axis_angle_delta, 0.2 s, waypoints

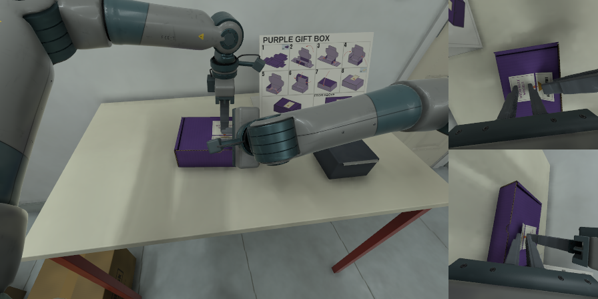R 565 82 96, 68 41 -61, 63 12 77, 14. L 629 99 87, 3 0 -100, -98 -18 -3, 27. Base. Head 10 45. Camera 135 14 476, 70 12 -71, 17 -99 0

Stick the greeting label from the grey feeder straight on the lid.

right position: -0.4 -0.2 0.3; rotation: -0.16 0.94 0.29 0.2; gripper: 1.4
left position: 0.0 0.0 -0.4; rotation: -0.36 0.53 -0.77 0.2
base: 0.0 0.0 0.0
head: 0.1 0.1
